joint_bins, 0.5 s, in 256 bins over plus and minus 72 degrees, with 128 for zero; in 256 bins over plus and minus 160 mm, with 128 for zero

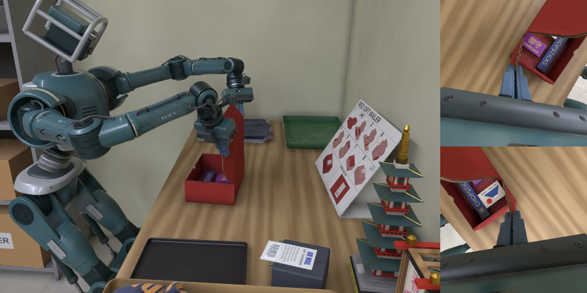R joints 92 37 -75 72 99 -82 -31, 599 -166 199, 19 40 -89, 92 -40 2, 2. L joints 102 35 -94 69 112 -74 -35, 603 154 197, 18 -41 -90, -93 -37 -2, 2. Torso joints 315. Base. Camera 785 -1233 617, -17 92 -35, 98 18 -1

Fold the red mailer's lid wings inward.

129 140 122 167 102 143 197 1 139 139 115 168 99 150 201 0 128 128 128 128
